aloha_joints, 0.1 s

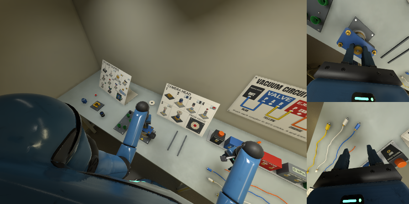R joints 10 3 110 0 -113 35, 436 -278 162, 0 0 -100, 71 70 0, 54. L joints 8 3 106 0 -109 -166, 443 269 143, 0 0 -100, 38 -93 0, 27. Torso joints 845. Base. Camera 99 33 916, 57 28 -77, 44 -90 0
[0.147, 0.047, 1.854, 0.000, -1.898, -2.902, 0.28, 0.173, 0.047, 1.917, 0.000, -1.964, 0.619, 0.57, 0.845, 0.000, 0.000, 0.000]

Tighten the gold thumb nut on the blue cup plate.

[0.147, 0.047, 1.853, 0.000, -1.897, -2.902, 0.44, 0.173, 0.047, 1.917, 0.000, -1.964, 0.619, 0.57, 0.845, 0.000, 0.000, 0.000]
